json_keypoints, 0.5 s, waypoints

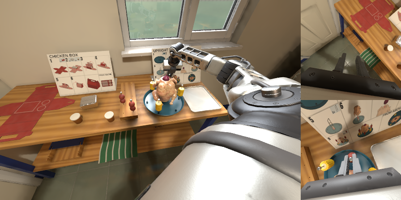R 513 -569 157, 30 -22 -93, -61 -79 0, 11. L 466 371 284, 50 7 -86, 14 -99 0, 30. Base. Head -40 45. Camera 102 -52 552, 54 -45 -71, -64 -77 0
{"right": {"points": [476.5, -541.9, 268.4, 522.0, -556.6, 157.3, 503.2, -581.1, 157.1]}, "left": {"points": [405.7, 362.4, 387.7, 469.0, 346.0, 284.1, 462.0, 395.7, 284.0]}, "base": [0.0, 0.0, 0.000], "head": [-0.695, 0.785]}

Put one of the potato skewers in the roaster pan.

{"right": {"points": [475.6, -544.2, 247.6, 520.6, -559.7, 136.4, 502.8, -583.0, 136.3]}, "left": {"points": [405.8, 362.4, 387.7, 469.1, 346.0, 284.0, 462.1, 395.7, 284.0]}}
